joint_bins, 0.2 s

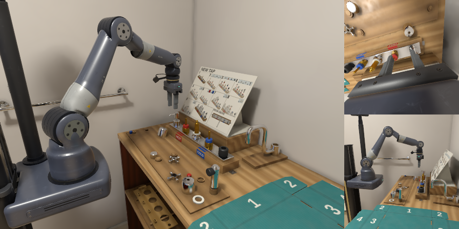R joints -20 42 64 0 74 20, 564 188 187, 0 0 -100, -1 100 0, 47. Torso joints 550. Base. Camera 51 -730 510, 46 82 -34, 87 -49 -1

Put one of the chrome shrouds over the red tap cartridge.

125 126 134 128 122 131 136 128 128 128 128
